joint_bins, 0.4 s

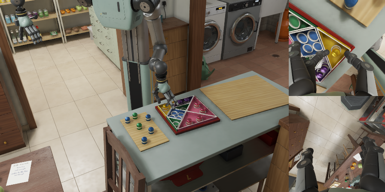R joints -29 135 26 108 -66 33 46, 489 -378 1253, 0 0 -100, 0 100 0, 126, tips 0 -75 145, 23 74 147, 0 74 147, -23 74 147. L joints -20 1 22 119 33 -101 27, 290 424 891, 0 5 -100, -17 -98 -5, 40, tips 0 29 145, 23 -94 136, 0 -28 147, -23 -92 138. Torso joints 907. Base. Camera 1507 1041 1817, -72 -44 -54, -49 87 -6

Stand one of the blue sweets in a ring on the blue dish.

129 128 128 129 128 128 128 255 128 128 128 128 128 128 128 128 128 128 128 128 162 141 102 103 103 123 112 84 128 128 128 128 125 126 128 128 128 128 126 126 128 128 128 128
